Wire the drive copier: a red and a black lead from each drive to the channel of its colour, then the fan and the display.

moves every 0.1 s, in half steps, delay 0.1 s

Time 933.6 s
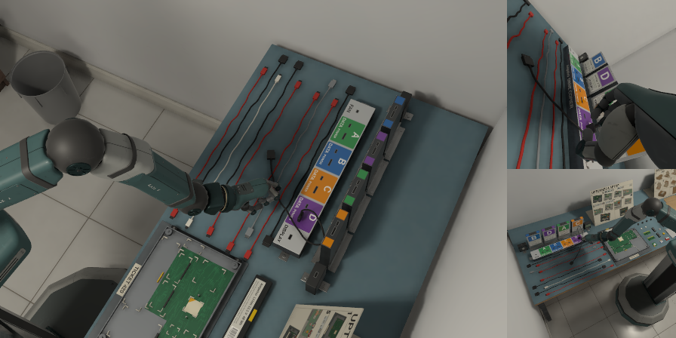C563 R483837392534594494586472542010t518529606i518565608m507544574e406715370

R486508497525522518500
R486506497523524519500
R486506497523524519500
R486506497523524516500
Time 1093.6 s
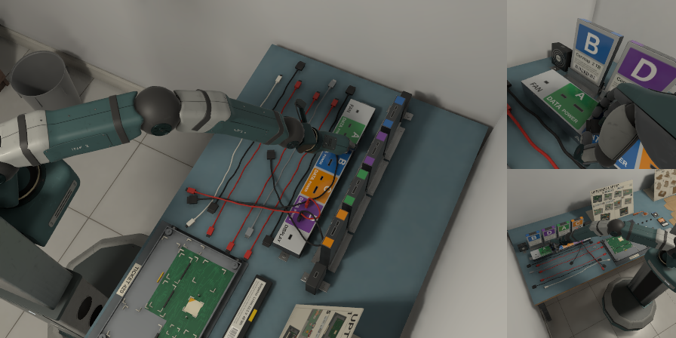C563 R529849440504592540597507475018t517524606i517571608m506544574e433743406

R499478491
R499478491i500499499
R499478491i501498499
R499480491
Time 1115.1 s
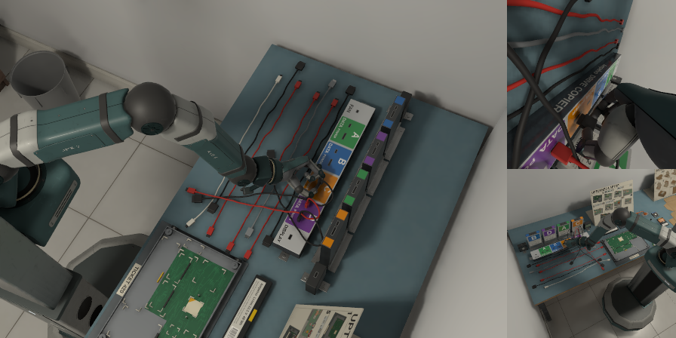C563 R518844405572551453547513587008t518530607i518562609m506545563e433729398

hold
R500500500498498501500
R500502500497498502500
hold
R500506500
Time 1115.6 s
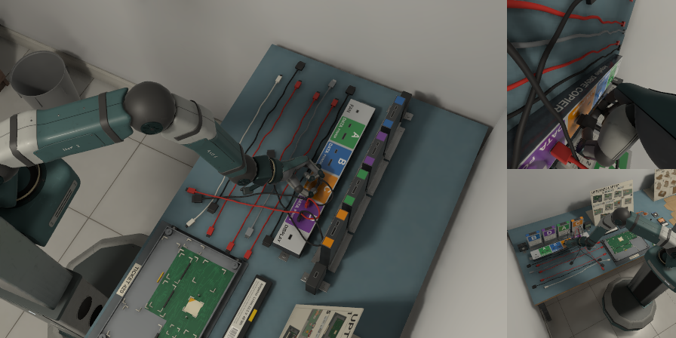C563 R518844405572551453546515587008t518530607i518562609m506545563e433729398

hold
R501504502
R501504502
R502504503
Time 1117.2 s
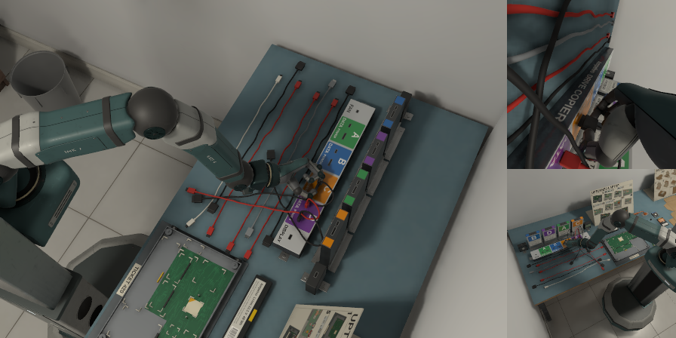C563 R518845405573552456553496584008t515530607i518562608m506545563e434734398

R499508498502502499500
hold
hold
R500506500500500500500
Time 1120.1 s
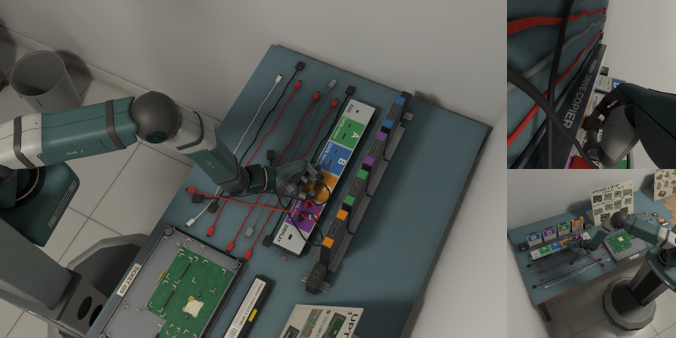C563 R517847405575551458555488582006t511532606i518562608m506545563e434737398

R494512501
R496510500
R497508502
hold
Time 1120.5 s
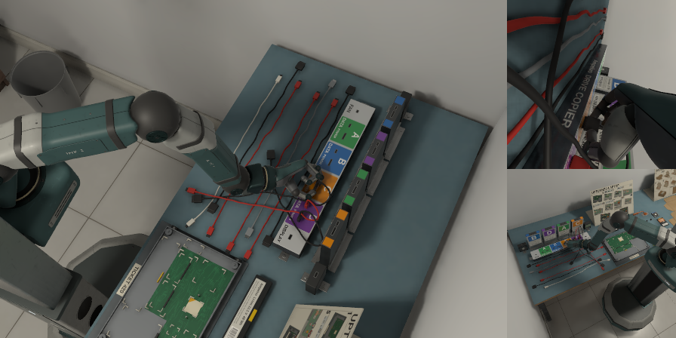C563 R517846405574552457555488582007t512532607i518562608m506545563e434736397

hold
R497504499496498509500t508524485i505476484m500500499
R499500498493498519500t508520488i505479487
R500500500490498522500t506516491i503482490m500500498
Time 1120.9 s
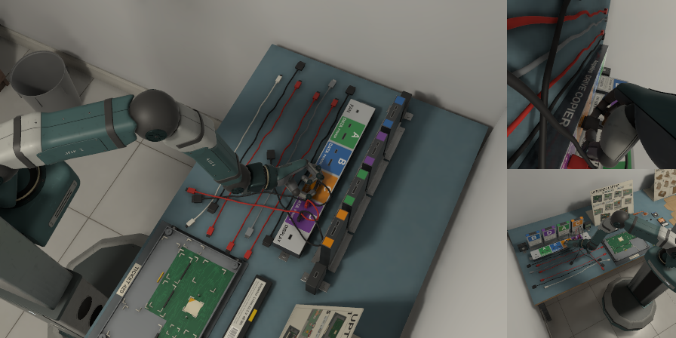C563 R517846405571555456555494583007t514531607i518562608m506545562e434733397

R497500499490496522500t505512493i502486493
R497500499490496522500t504510495i502488495
R497502499490496522500t503508496i501489495m500500501
R500500500490496522500t503507497i502490496
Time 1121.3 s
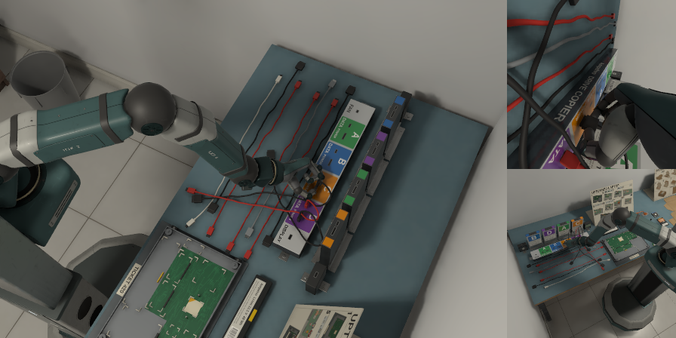C563 R517846405563563454553509584008t516531607i518563609m507545561e433728397

R499500498490496522500t502507497
R497500499490496522500t501506497i501491496
R497500499492496521500
R497502499495498515500
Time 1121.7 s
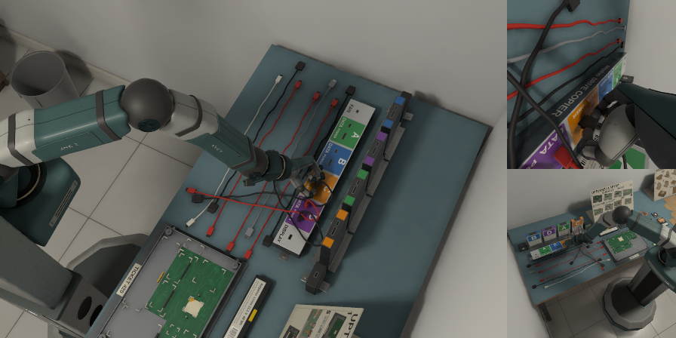C563 R517846405554569452548522585009t518530607i518563609m506545562e432725397

hold
Rt500506497i502492496
hold
Rt500507497i502491496m500500501
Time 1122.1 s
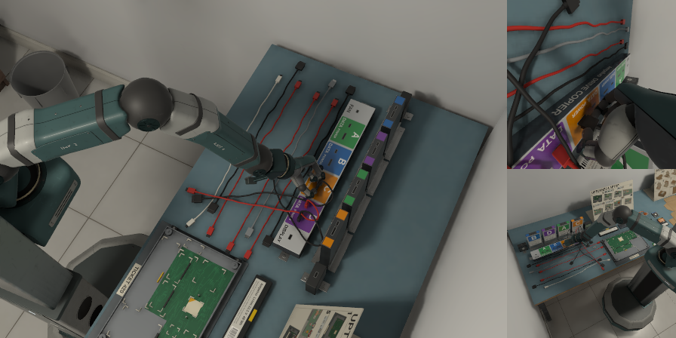C563 R518846405553570451547523585009t518530607i518563609m506545562e432725397

R494502499500500500500t500511495i502487494
R497502499503504498500t501513494i503485493
R496502498509508495500
R496502498513510494500
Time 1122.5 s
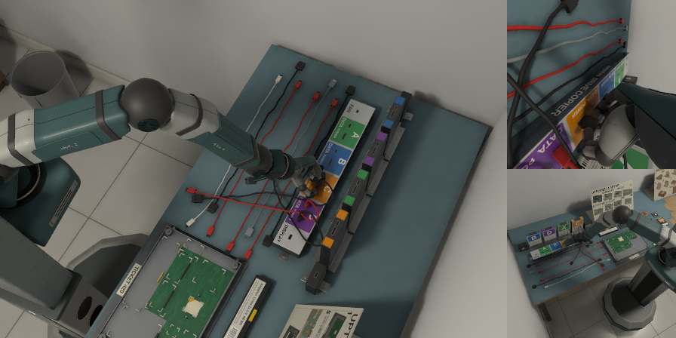C563 R518846405553570452550520584008t517531607i520563609m506545563e433725397

R492504498513512494500
R492504498514510492500
R490506499512508493500
R488508500509506495500
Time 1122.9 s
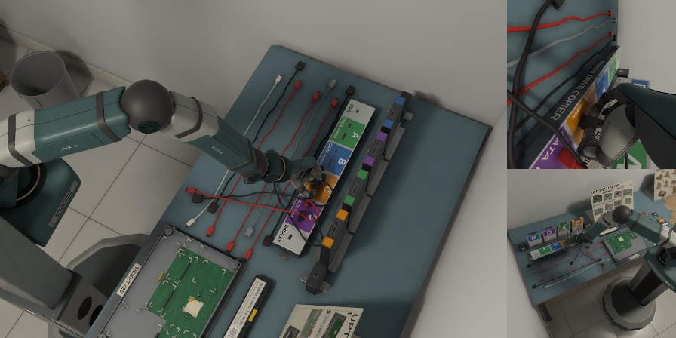C563 R517846405554571455557509581008t516531606i520563609m506545563e433726397

hold
R490508499
hold
hold
R496504500
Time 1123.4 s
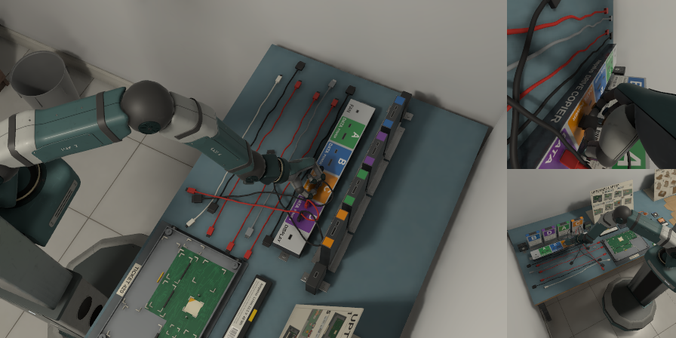C563 R517846405554571455558506581007t515531606i520563610m506545563e433726397

R499500503
R499496503
R499490506
R502480511
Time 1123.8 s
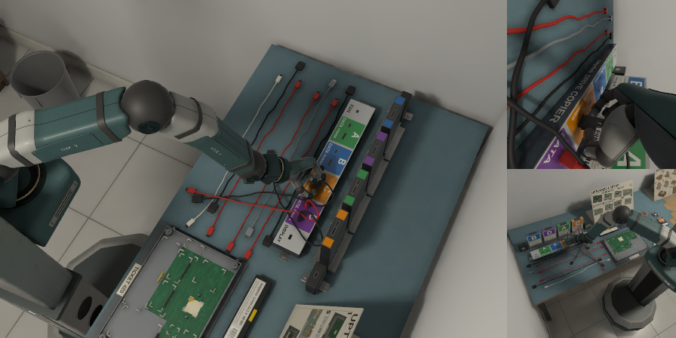C563 R517845405554571455558507581008t516531607i521562609m506545563e433725397

R502474515500498500500t504511496i500487493m500500499
R503482512t503509496i499489494
Rt503509496
R501498502
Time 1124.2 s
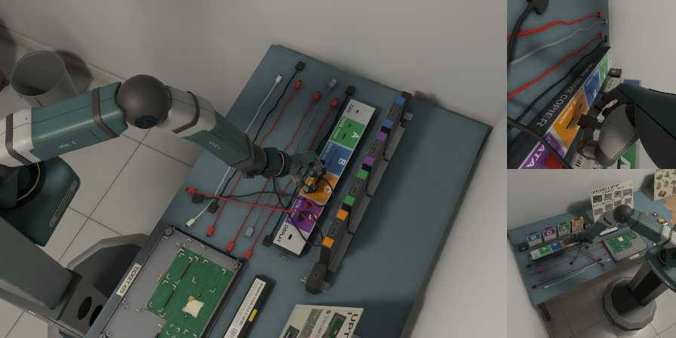C563 R518842407554572456557507582008t518530607i518562609m506545562e432723398

hold
hold
B501500500
B506500500
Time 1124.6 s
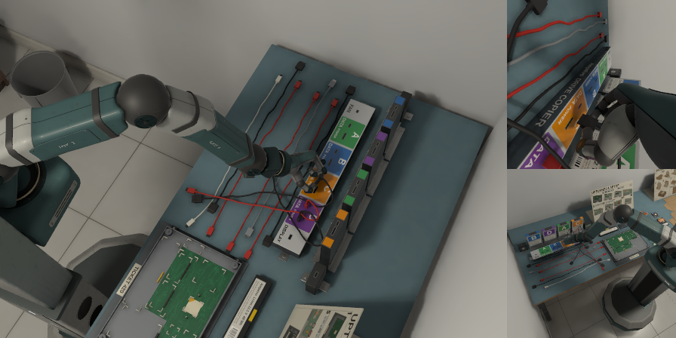C563 R518841407554572456557507582008t519530607i518562609m506545562e432723398

B514500500
R501502502 B516500500
hold
hold
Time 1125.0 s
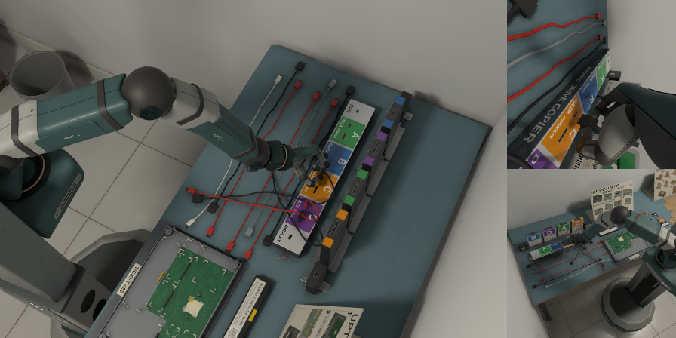C563 R520842413554571456557507582008t519530607i518562609m506545562e434723403

hold
hold
R500502504500500500500
hold
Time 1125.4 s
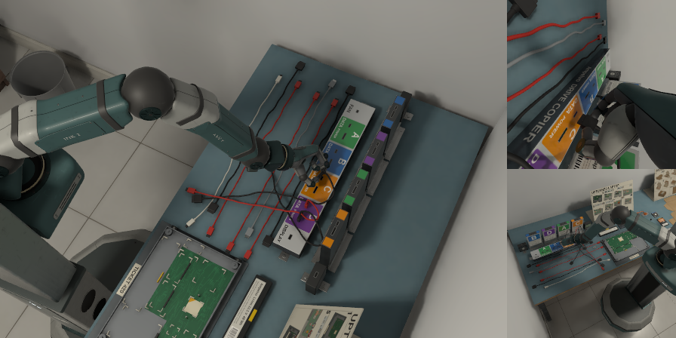C563 R520842412554572456557507582008t519530607i518562609m506545562e434723402

hold
hold
hold
R511498517492490495500t499509496
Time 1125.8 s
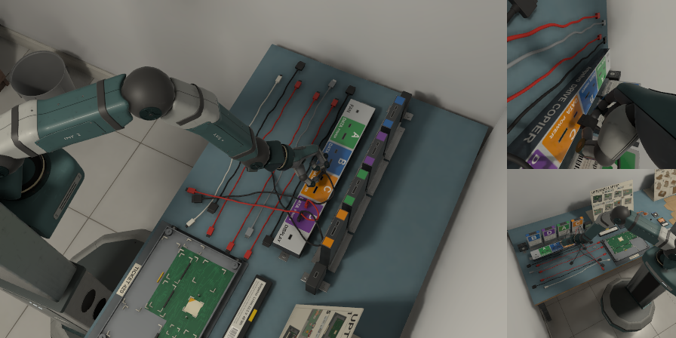C563 R520842412554572456558507581008t519530607i518562609m506545562e434723402

R523496533485482491500
R526496543483478487500
R526496543482478485500
R525498544482478485500
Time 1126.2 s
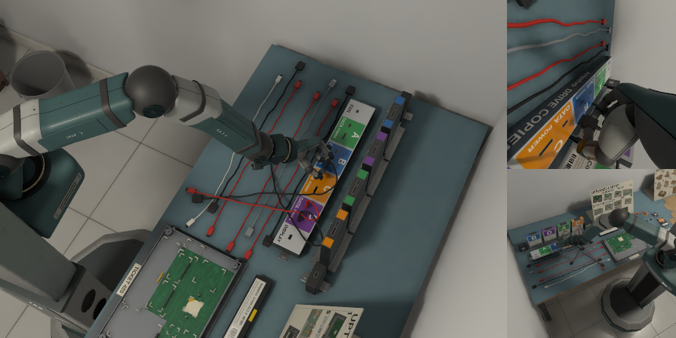C563 R525840420566561456546513588008t517530607i518562609m506545562e434727406

R521504541483480487500
R512516528489488490500
R503526512
R499520503
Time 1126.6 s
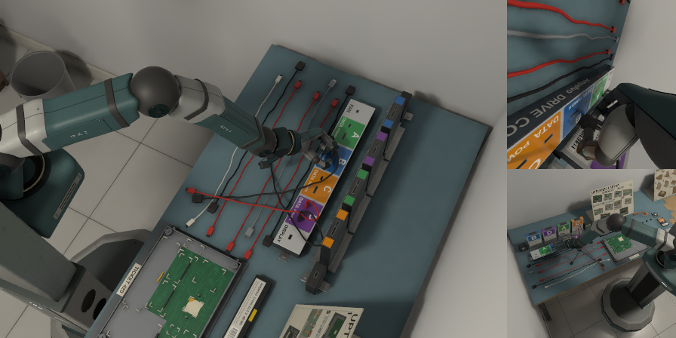C563 R529843425574553458539517591008t517530607i518562609m506545562e434733409

R499508503500500500500
hold
hold
R500500500502502499500
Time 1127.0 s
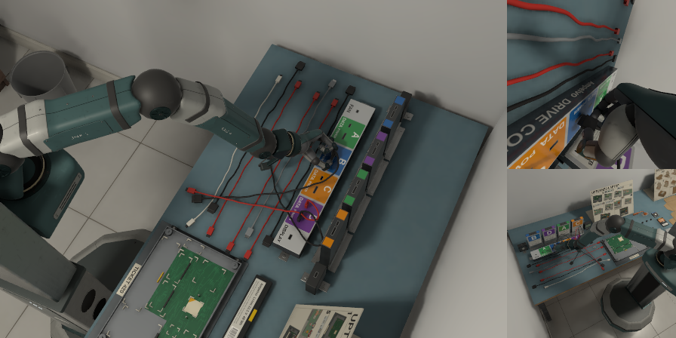C563 R529844426574553458539517591008t517530607i518562609m506545562e434734409

R499500498503502498500
R499504498503502498500
R500504500
R501504502
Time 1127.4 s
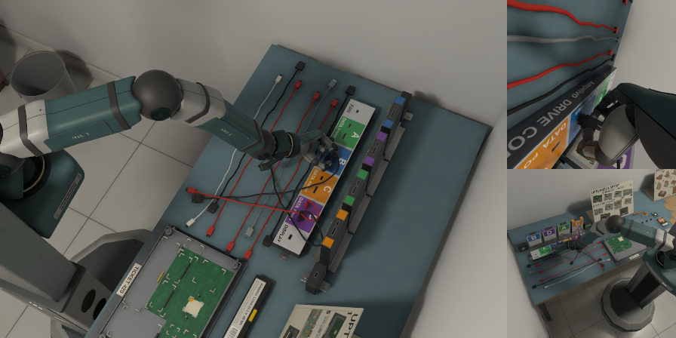C563 R529845425574553459540515590008t517530607i518562609m506545562e435735409

R501504502
R501504502
R502504503t501510496i502488493
R499506503509504495500t502511496i503487493
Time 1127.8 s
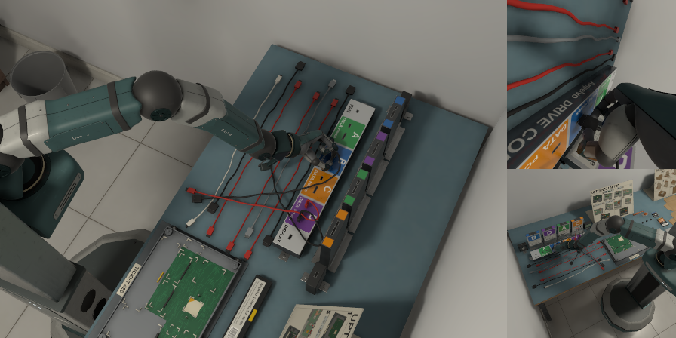C563 R529845426574553459540515591008t516530607i518562609m506545562e435735409

R497508499515508491500t502513495i503486493
Ri503486493
R499508498503502498500
hold
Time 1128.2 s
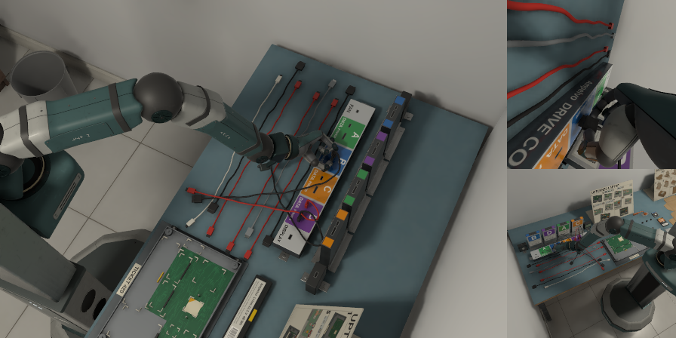C563 R529845426575552460543506590008t515530607i519562609m506545562e435737409

hold
hold
R498504501
R500502500
hold
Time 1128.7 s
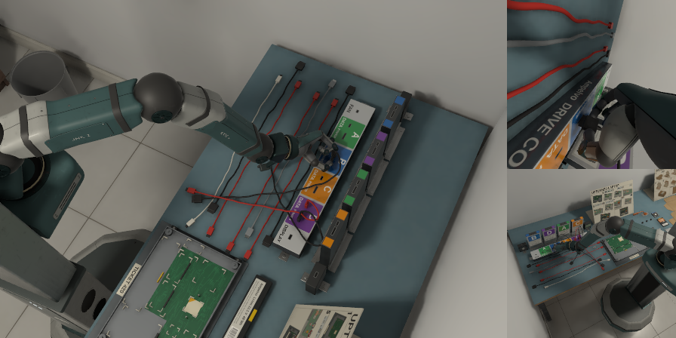C563 R529845426575552460544506590008t515530607i520562609m506545562e435737409

R502502499
hold
hold
R499504498502500499500
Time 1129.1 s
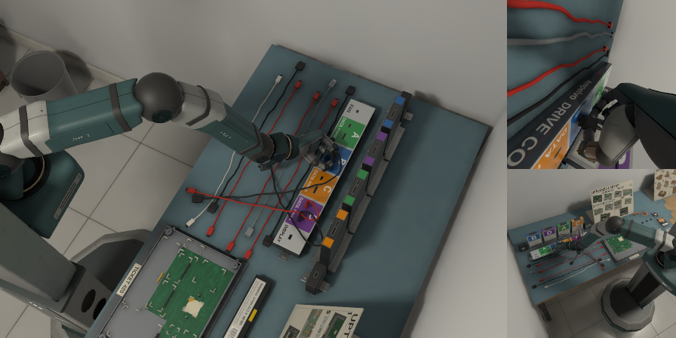C563 R529845426575552460544506590008t515530607i520562609m506545562e435737409

R499506498503502498500
R499508498505502497500t504513494
R499508498507504496500
hold
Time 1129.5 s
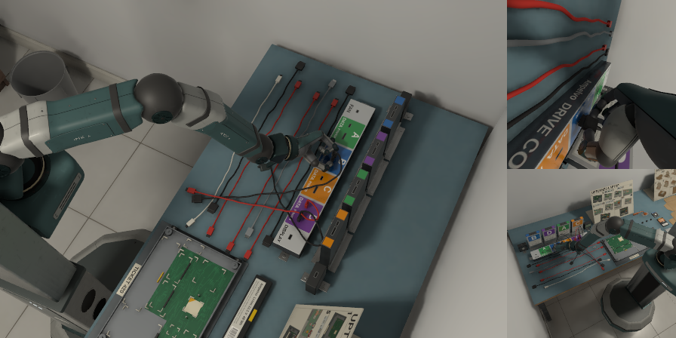C563 R529845425576552460545503589008t515530607i520562609m506545562e435738409

hold
hold
R497506499505502497500
R497506499510504496500
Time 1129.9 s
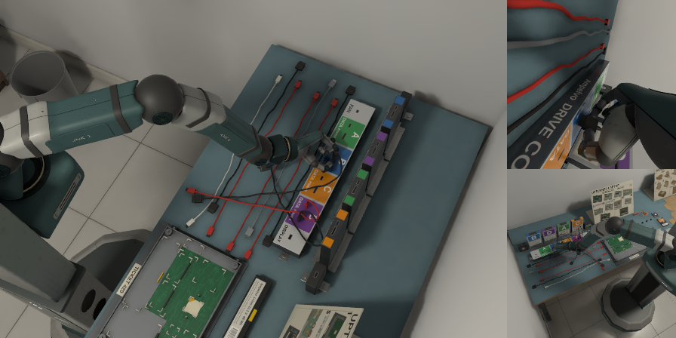C563 R529845425576552461546500589008t516530607i520562609m506545562e435738409

R497506499511504495500
R496506498512504493500
R496506498512504493500
R496508498510504494500
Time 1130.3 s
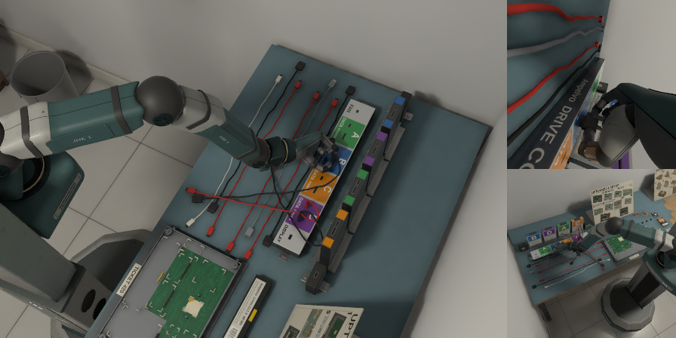C563 R528845425577552463549491587008t515530607i520562609m506545562e435740408

hold
hold
hold
R498508501t506519490i502482489m500500501
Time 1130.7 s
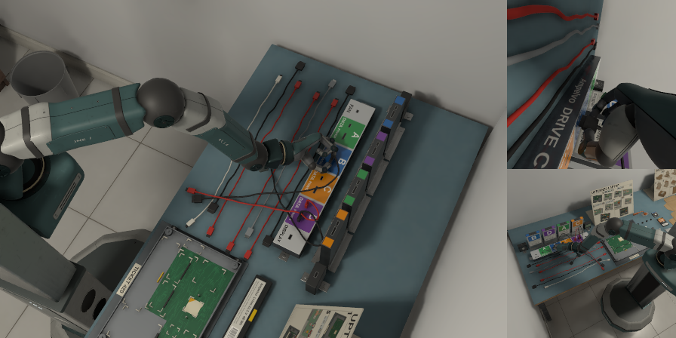C563 R528845425577552463549487586008t515530607i520562609m506545562e435740408

R498512501497498502500t506522488i503479487
R498514501
R498516501
R498516501498500501500
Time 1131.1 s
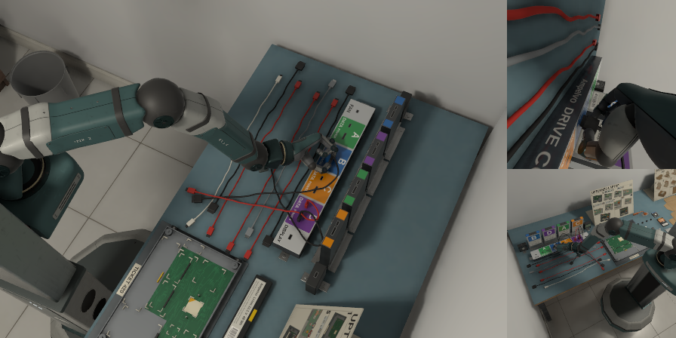C563 R528846425577552463549488586008t516530607i518562608m506545563e435741408

hold
hold
R497510499
R499506498t506521489i504481489
R499506498497500502500
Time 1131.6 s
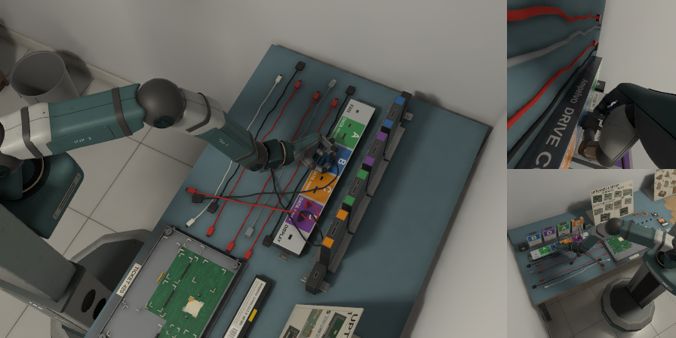C563 R528846425577552463549488586008t516530607i518562608m506545563e435740408

R498506497495498503500t506520490i504482490
R499506498493498504500t505519490
R497508499491496505500
R498512501490496506500
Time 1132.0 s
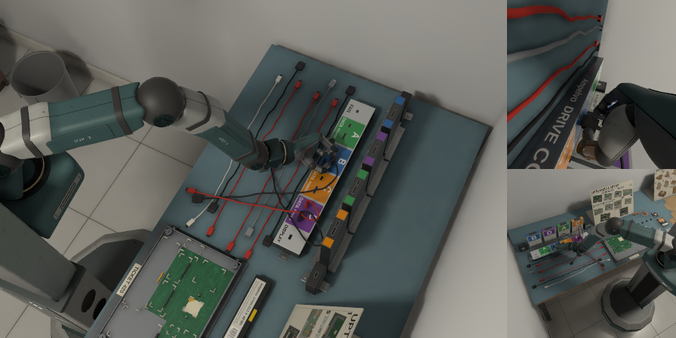C563 R528845425577552462548492587008t518530607i518562608m506545563e435739408

R498516501490496506500
hold
hold
hold
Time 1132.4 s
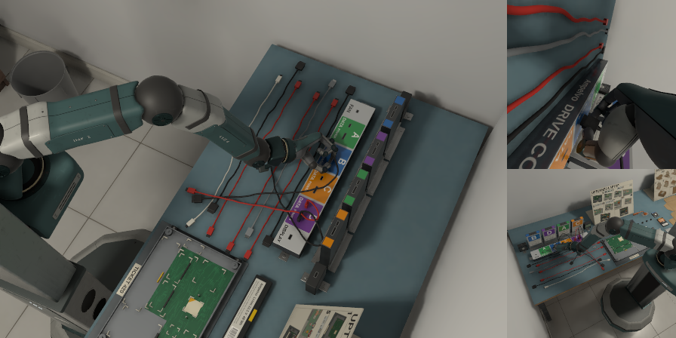C563 R528846425576552461547498588008t517530606i518562608m506545563e435739408

R497510499t504518492i504483491
R497506499t503516493i503484492
R499504498i503485492
R499500498t503515493i503486493
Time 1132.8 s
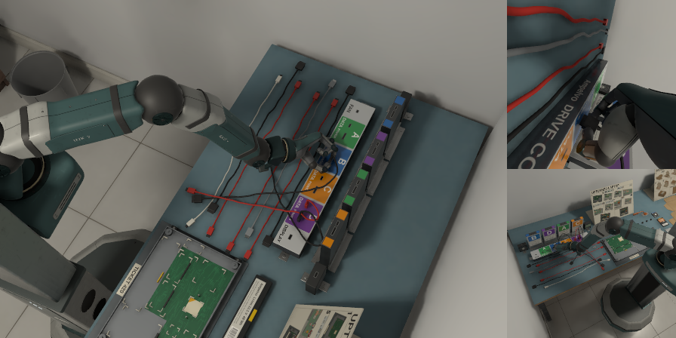C563 R528845425576552461547498588008t518530607i518562608m506545563e435738408

R499500498497498502500
R499502498494498501500t502514493
Rt501514494
hold
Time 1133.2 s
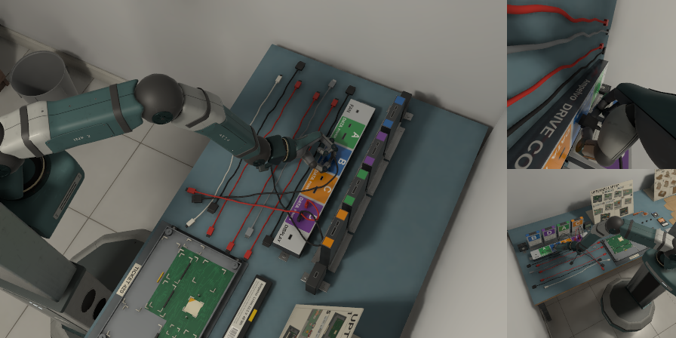C563 R528845425576552461546501589008t519530607i519562609m506545563e435737409

Rt501513494i502486493
hold
Rt502515493i502484492
R497504499498500501500t502519490i502481489
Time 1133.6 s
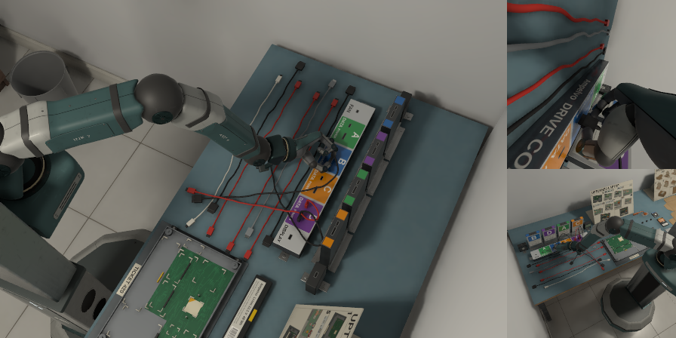C563 R528845425576552461546501589008t519530607i519562609m506545563e435737408

R496506498497500502500t502520490i502480488
R496506498495498503500
R497508499
R497510499
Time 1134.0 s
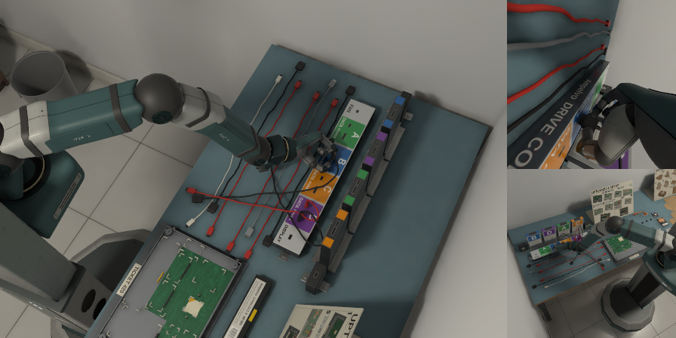C563 R528845425576552460545503589008t518531607i519562609m506545563e435737408

R496512498
R496516498
R496516498
R496516498
